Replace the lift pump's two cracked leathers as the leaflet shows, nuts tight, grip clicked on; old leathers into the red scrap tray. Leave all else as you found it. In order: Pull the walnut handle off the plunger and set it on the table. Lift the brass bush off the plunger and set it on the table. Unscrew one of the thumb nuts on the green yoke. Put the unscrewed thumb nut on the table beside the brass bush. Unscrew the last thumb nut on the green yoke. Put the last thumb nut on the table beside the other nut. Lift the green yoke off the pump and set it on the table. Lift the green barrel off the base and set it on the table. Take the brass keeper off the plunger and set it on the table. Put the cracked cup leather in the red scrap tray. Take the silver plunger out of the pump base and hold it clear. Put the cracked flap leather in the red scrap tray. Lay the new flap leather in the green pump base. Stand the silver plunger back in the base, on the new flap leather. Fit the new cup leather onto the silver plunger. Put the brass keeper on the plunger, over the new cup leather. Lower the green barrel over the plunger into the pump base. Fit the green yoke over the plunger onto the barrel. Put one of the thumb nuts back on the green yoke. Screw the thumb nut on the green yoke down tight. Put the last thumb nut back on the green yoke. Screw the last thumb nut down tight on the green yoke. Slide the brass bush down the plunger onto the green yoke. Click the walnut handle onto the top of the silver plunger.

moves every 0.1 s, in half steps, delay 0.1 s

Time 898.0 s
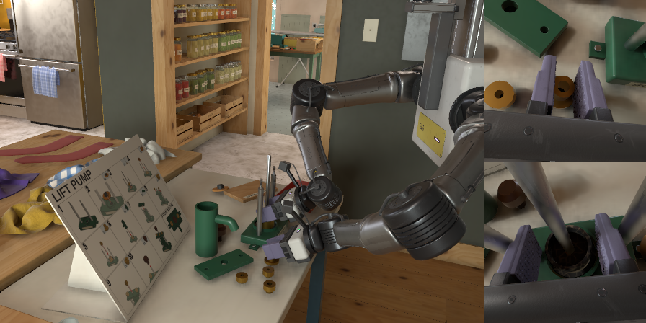C519 R518639541417546533537500593057e551572593 L520648505417545533537500593021e577584422

hold
hold
R500500500
hold
R500500498
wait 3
R500500500500500502460 L500500500500500500514
R502500502500500502460
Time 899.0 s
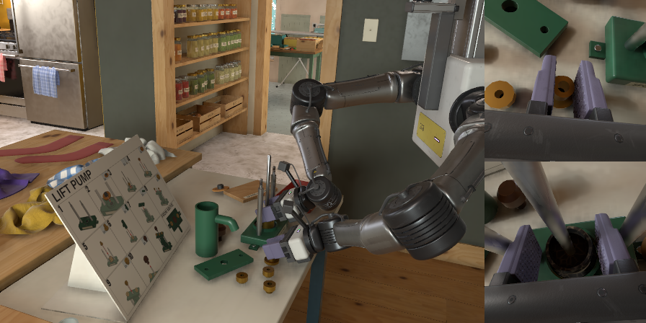C519 R518639541417546533537500593057e551572593 L520648505417545533537500593021e577584422

R502500502500500500460
hold
R500500500500500500460
R500500500500500500490
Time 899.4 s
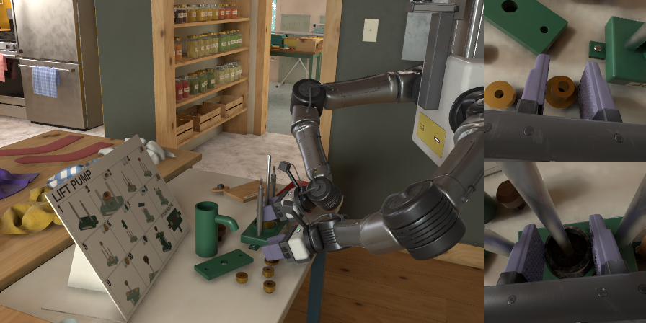C519 R518639541417545533537500593047e551572593 L520648505417545533537500593035e577584422

R500500498500500500490
R500500498500500500490
R500500500
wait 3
R500486500
